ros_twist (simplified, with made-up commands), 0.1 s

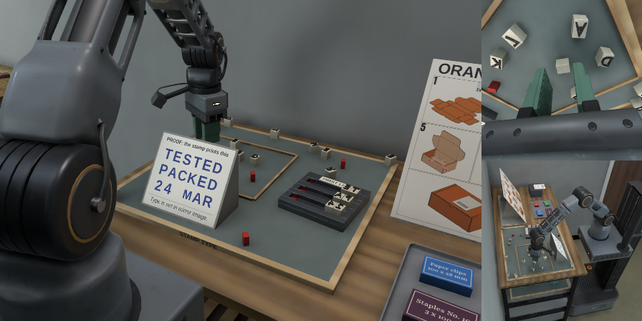R 550 152 75, -1 0 -100, 45 89 -1, 29. Base. Camera -141 -353 469, 75 45 -47, 52 -86 0

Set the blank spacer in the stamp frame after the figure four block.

twist: {linear: {x: -0.003, y: -0.005, z: -0.092}, angular: {x: 0.00, y: 0.00, z: 0.00}}
gripper: {position: 0.029}
cmd_vel: {linear: {x: 0.000, y: 0.000}, angular: {z: 0.00}}
